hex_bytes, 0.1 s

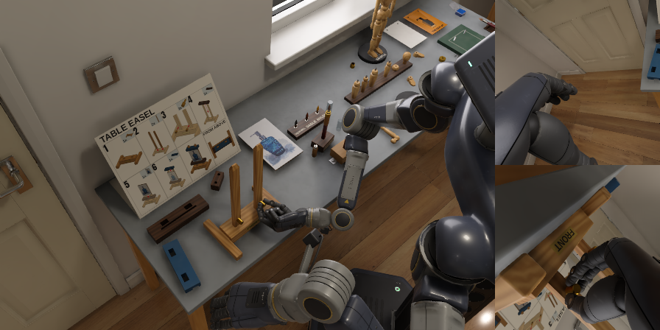R 49 1191 742, -71 -4 70, -69 20 -69, 6, tips 15 36 124, 24 57 125, 7 56 125, -10 43 56, -22 41 51. L 5 840 289, 0 100 0, 98 0 -21, 96, tips 15 12 123, 21 -106 124, 4 -106 125, -13 -107 122, -28 -104 102. Base. Camera 1268, 0 80 60, 100 0 0

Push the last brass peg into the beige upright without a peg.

7FC7FF810800800800FFF800800800800800800800800800800800800800800800800800800800800800000800800800800800800800800800800800800800800800800800800
